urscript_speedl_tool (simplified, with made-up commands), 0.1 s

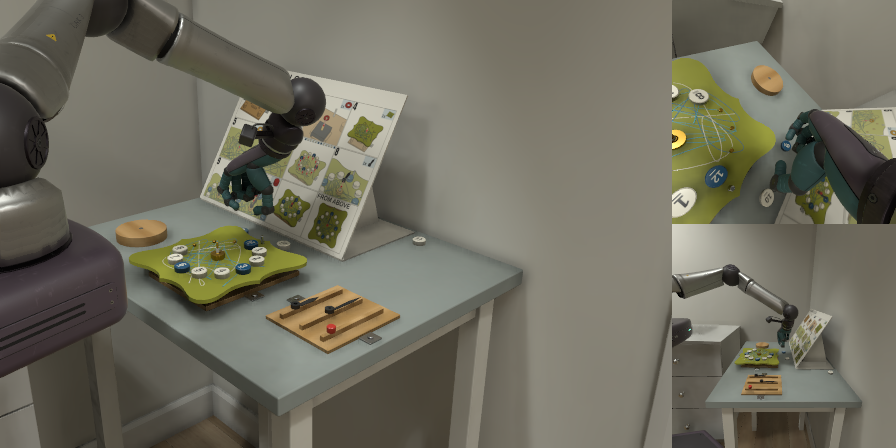R -148 449 1173, 2 100 -2, -82 3 57, 21, tips 16 22 106, 17 72 108, 6 44 74, -10 41 66, -22 39 59. Base. Camera 507, 1 37 93, 100 -2 0

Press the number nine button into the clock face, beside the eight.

speedl(in_tool([-0.059, 0.077, 0.061, 0.00, -0.01, 0.34]), a=5)
rq_move(200)
set_thumb([0.000, 0.000, 0.000])
set_index([0.000, 0.000, 0.000])
set_middle([0.000, 0.000, 0.000])
set_ring([0.000, 0.000, 0.000])
set_little([0.000, 0.000, 0.000])
set_base([0.000, 0.000, 0.00])
